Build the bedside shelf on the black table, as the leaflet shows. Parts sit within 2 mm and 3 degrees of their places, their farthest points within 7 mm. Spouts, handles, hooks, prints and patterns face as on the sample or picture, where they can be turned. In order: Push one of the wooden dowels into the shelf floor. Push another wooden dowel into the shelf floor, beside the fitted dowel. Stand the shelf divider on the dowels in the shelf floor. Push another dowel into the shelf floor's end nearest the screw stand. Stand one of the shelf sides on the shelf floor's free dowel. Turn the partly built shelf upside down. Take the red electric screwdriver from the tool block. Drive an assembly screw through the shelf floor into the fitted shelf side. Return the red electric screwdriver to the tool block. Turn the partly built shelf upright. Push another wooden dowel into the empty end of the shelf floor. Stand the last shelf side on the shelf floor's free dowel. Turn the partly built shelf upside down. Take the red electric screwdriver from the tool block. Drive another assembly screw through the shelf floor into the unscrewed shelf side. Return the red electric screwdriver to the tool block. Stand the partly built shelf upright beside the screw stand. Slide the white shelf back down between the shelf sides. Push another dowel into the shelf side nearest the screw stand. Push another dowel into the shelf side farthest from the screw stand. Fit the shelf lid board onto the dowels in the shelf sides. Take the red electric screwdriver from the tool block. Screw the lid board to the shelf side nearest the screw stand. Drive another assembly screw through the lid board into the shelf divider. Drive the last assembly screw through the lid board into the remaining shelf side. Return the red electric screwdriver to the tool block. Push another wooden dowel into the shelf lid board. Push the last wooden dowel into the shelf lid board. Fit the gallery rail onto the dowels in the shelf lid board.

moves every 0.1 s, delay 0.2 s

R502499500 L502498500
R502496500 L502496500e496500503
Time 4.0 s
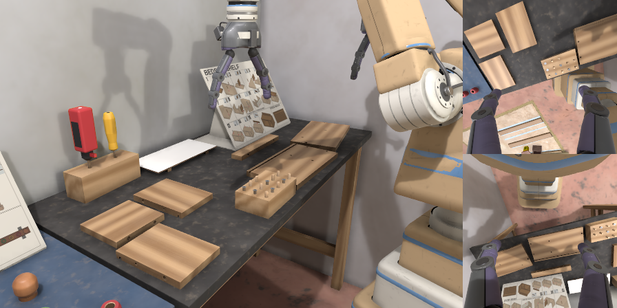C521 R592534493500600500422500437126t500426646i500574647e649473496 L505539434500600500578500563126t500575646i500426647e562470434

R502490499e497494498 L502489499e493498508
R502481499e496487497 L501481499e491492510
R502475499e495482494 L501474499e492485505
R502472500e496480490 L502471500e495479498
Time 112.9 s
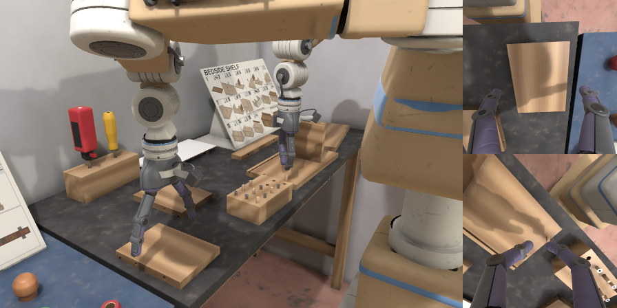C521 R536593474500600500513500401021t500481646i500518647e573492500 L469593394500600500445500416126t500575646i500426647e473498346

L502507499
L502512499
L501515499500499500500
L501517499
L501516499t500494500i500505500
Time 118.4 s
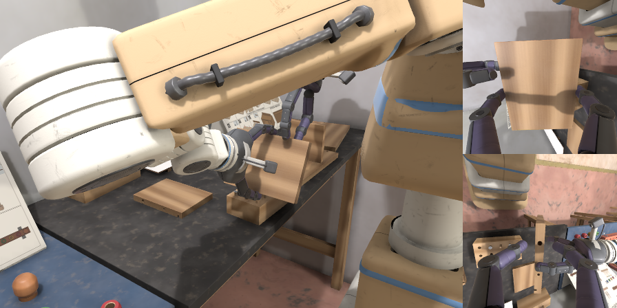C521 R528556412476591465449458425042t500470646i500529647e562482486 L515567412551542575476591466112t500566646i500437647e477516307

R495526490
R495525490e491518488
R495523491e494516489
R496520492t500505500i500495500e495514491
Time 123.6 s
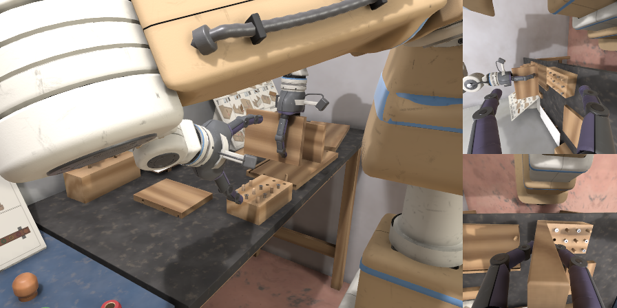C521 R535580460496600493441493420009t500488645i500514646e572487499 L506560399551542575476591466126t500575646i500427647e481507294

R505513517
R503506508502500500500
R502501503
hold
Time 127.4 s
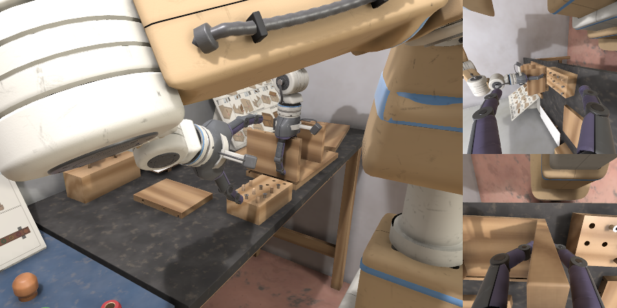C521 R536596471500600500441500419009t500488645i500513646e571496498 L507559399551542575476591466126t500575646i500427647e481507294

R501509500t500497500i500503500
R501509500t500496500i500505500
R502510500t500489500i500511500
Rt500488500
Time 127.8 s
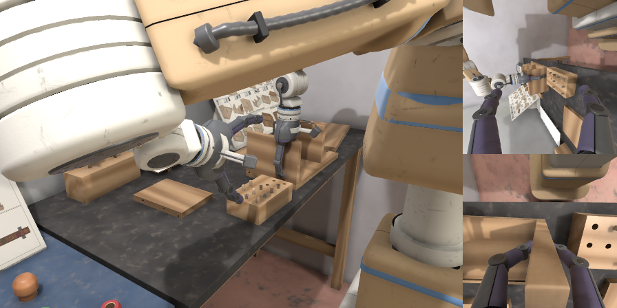C521 R535597471499600500441500419017t500483646i500517646e571497498 L507559399551542575476591466126t500575646i500427647e481507294

Rt500492500i500506500
Rt500498500
R503510500
hold
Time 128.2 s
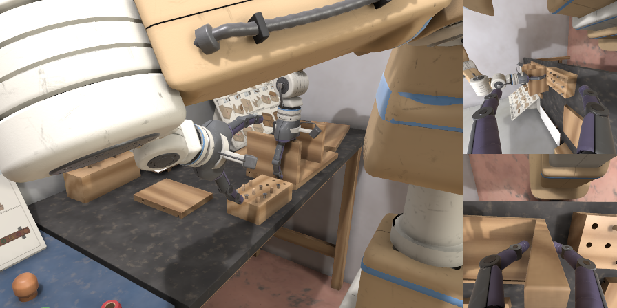C521 R535598471498600500441499419034t500475646i500525646e571497498 L507559399551542575476591466126t500575646i500427647e481507294

hold
R503511500
R503512500
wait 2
R503507500 L500499502500502504500t500488500i500511499
R503500500 L498499504501504509500
R503488500 L496498507503507515500t500489499i500510499
R502474500 L495498508505511522500t500492499i500510499
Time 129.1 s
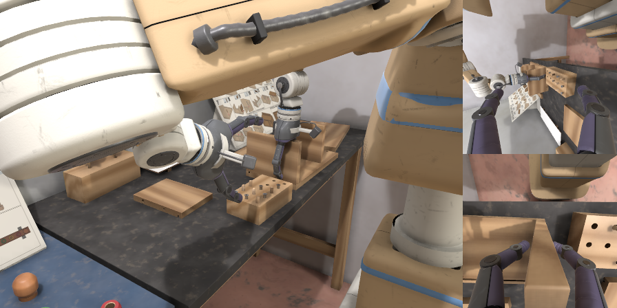C521 R535597471499600500441499419034t500475646i500525646e571497498 L506560400551544574470590467113t500566647i500435647e480506295

R503461500 L493498510506514527500t500493500i500512500
R502453500e504468502 L491498511507517531500t500494500i500512500
R502452500500499500500e506466502 L490498513506519532500t500494500i500513500
R501454500500496500500 L490498513505520532500t500494500i500512500e488485528
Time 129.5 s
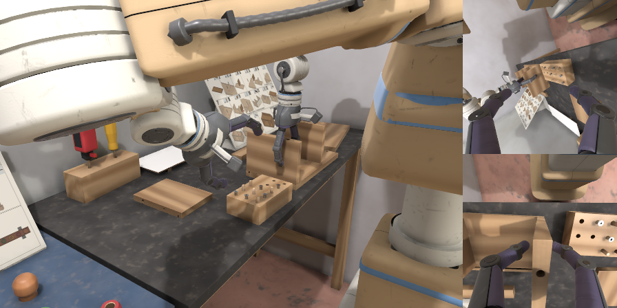C521 R536580471499600500441500419034t500475646i500525646e573487500 L501560404545558568429570487090t500556646i500449646e477503301

R498460500500490499500 L491498514505521531500t500493500i500512500e489482529
R495467500500484499500t500499500i500501500e499470490 L491498513504523530500t500492500i500512500
R491477499501476500500e497474489 L490499513503524530500t500492500i500512500
R489485499502469501500e495483489 L490499513503524529500t500492500i500512500
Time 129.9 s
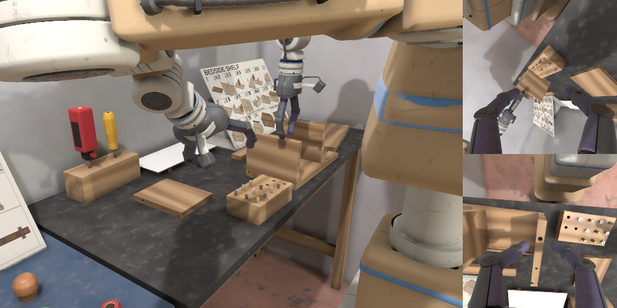C521 R534566471499600500453500412034t500474646i500525646e575474498 L497560409537571560408537514070t500548646i500462646e472496312

R488492499502464501500e493490489 L490499514502526528500t500492500i500505500
R487495499502463501500 L490498514500527527500t500489500i500505500
R487497499502461501500 L490498513499528527500t500488500i500503500
R487498499502462501500 L491498513499528525500t500489500
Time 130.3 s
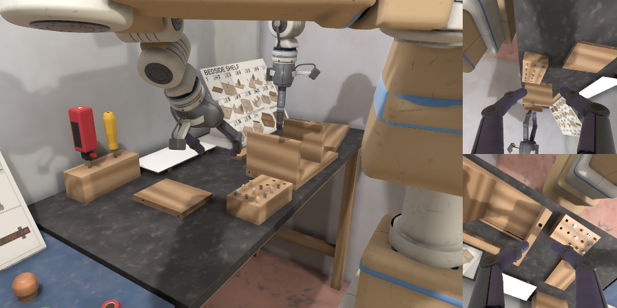C521 R529562471498600502500502400036t500474646i500526646e573468494 L492560414527582550413499549050t500538646i500471647e471489326

R487498498503462501500 L491499513498530524500t500497500i500507499
R487498499503462501500 L491499513497530523500t500496500i500501500
R487498499503462501500 L490499513496530522500t500495499i500508498
R487498499504462501500e492494486 L490498513495531521500t500497500i500498500
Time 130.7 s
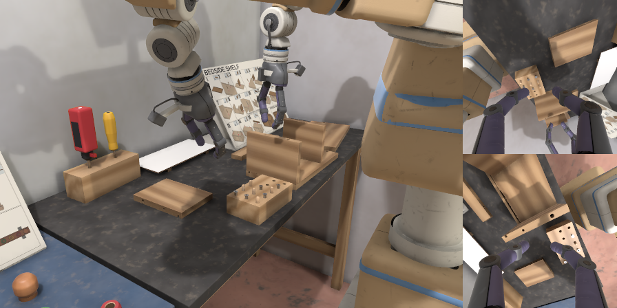C521 R522562470495600504553506415036t500474646i500526646e570466489 L487561419515591538446475581036t500529646i500476646e472481340

R487498498504461501500e492493485 L491498514494532520500
R487498498504462500500 L491499513493532519500i500496501
R486498498504462500500 L490499513491533518500
R486499499504462500500 L490499513490533517500
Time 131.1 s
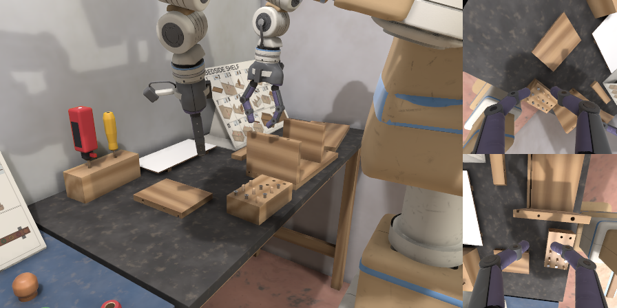C521 R516561470493600506589509456036t500474646i500526646e567464484 L482561425503597526495474597034t500526646i500475646e478474355

R487499499505461500500e492504491 L491499512490531515500
R487498499505461500500e492507493 L492499511491528513500
R487498498505462499500e492507492 L494499508493522510500
R487499498506463499500e492507491 L496499505495516508500
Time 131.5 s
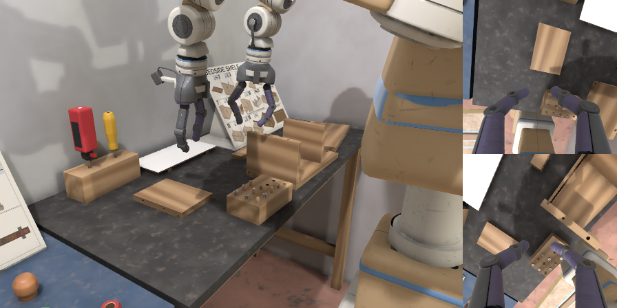C521 R510561470490599507599509511036t500474646i500526646e564464480 L477561430491599513542492590035t500526646i500475646e488470370

R487499498506463499500e492506491 L498499502497509505500
R487498498506463499500e493506492
R488498498505467499500e494506493
R490499498504472499500e494508494
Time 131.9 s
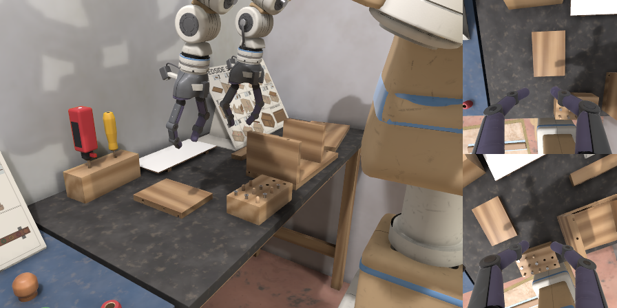C521 R503561469487599509575504566036t500474646i500526646e561466476 L476561432485598509556500583035t500526646i500475646e492469375

R494499499503481500500e496506497
R497499499502488500500e497505498
R500498499502494500500
hold
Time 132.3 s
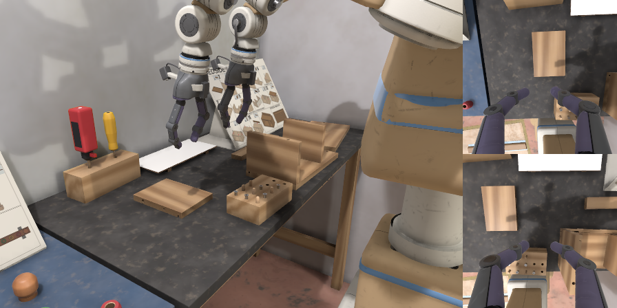C521 R500561469486599509557500582036t500474646i500526646e559468474 L476561432485598510556500583035t500526646i500475646e492469375

hold
R501499500
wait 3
L501499498
hold
hold
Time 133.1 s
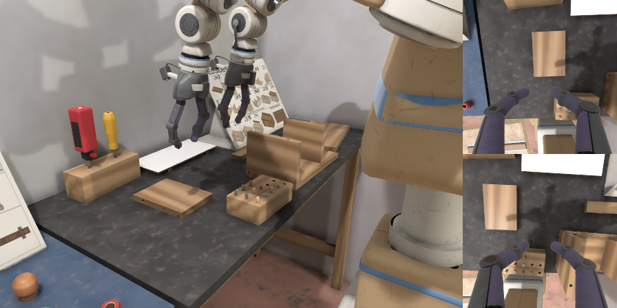C521 R500561469486598510556500583036t500474646i500526646e559468474 L476561432485598510556500583035t500526646i500475646e491469375

hold
B499498500
B496490499
L502498499 B492479498
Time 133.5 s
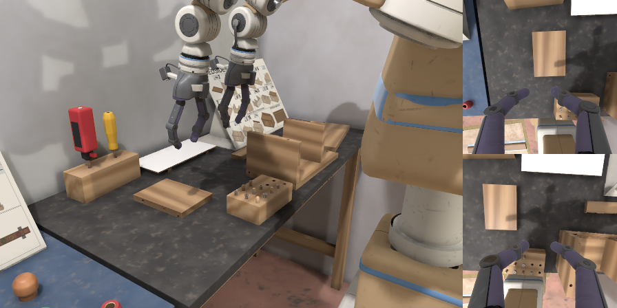C521 R501561469486598510556499583036t500474646i500526646e560468474 L476561431485598510556500583035t500526646i500475646e492469375

B488468497
R505498502499500501500 B485460496
B482452495
B480447494
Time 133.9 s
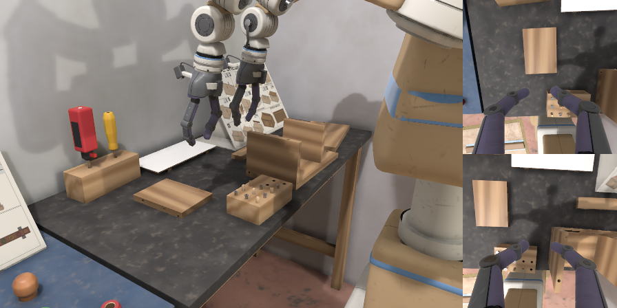C521 R514561479485598510557500582036t500474646i500526646e571467483 L489561442485598510557500582035t500526646i500475646e502469383

B478442494
B478441494
B479443494
B479446494
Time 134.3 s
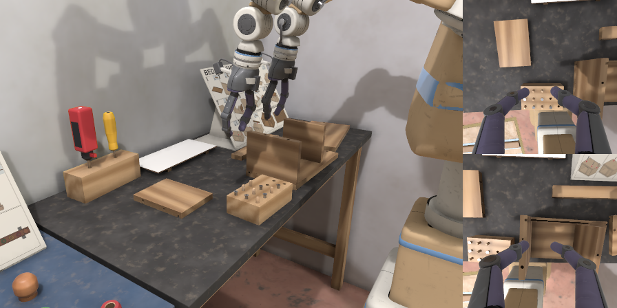C521 R534561493486598510558500581036t500474646i500526646e593467497 L508561456485598510558500582035t500526646i500475646e522469398

B482454495
B485460496
B489469497
B493481498
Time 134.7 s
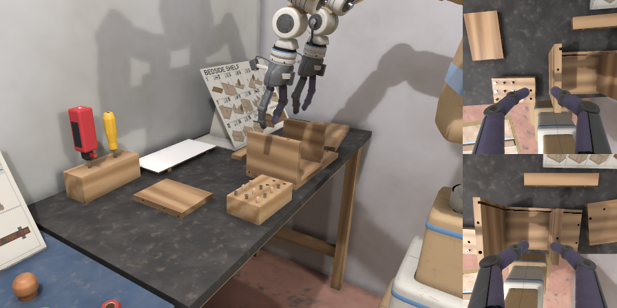C521 R553561506486598510559501581036t500474646i500526646e612468509 L527561470485598510559501581035t500526646i500475646e540469412

hold
hold
hold
hold
